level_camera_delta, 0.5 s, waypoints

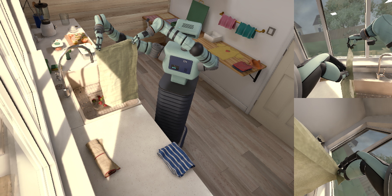R -268 599 1099, -13 86 -49, 15 -47 -87, 0, tips 14 37 103, 19 47 105, 3 44 104. L -55 600 1217, -62 76 20, 49 17 85, 0, tips 14 -37 103, 17 -49 106, 4 -44 104. Base. Camera 2063, 4 67 74, 100 -6 0

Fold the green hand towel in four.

R497528502500500500500t501515493i498488495m501497499 L498528503500500500500t501487494i499515494m500504498 B500500500
